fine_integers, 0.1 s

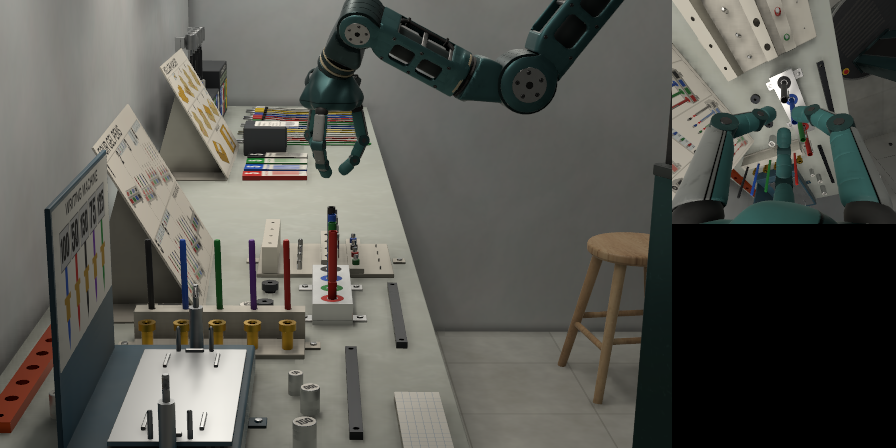R 321 425 206, 0 0 -100, -99 -17 0, 23, tips 0 -20 152, 17 10 152, -17 10 153. Base. Camera -1227 1226 564, 86 -45 -25, -46 -89 1
32068,42509,20562,24048,-20210,28,2263,0,-1958,15229,1681,971,15246,-1719,992,15274,0,0,0

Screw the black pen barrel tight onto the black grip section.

32048,42425,17550,26332,-17129,30,2235,0,-1911,15231,1705,954,15242,-1725,1007,15271,25,0,0
